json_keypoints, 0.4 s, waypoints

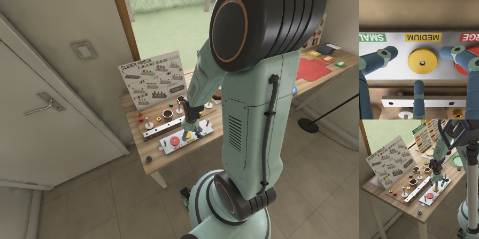R 304 -46 42, 1 0 -100, 53 85 1, 70, tips 0 -44 146, 37 21 147, -38 22 147. Base. Head -30 55. Camera 35 174 670, 50 -29 -82, -50 -87 0
{"arm": {"points": [303.1, -45.8, 161.6, 279.9, -83.9, 41.4, 328.3, -7.5, 41.9], "thumb": [0.0, -43.8, 146.2], "index": [36.8, 21.4, 146.6], "middle": [-37.7, 21.5, 146.6]}, "base": [0.0, 0.0, 0.000], "head": [-0.524, 0.955]}

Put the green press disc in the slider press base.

{"arm": {"points": [412.5, -149.5, 196.1, 392.0, -189.8, 76.1, 433.4, -109.6, 76.0], "thumb": [0.0, -43.6, 146.1], "index": [38.1, 22.0, 146.6], "middle": [-37.4, 21.5, 146.5]}, "base": [-0.1, 0.1, 0.000]}
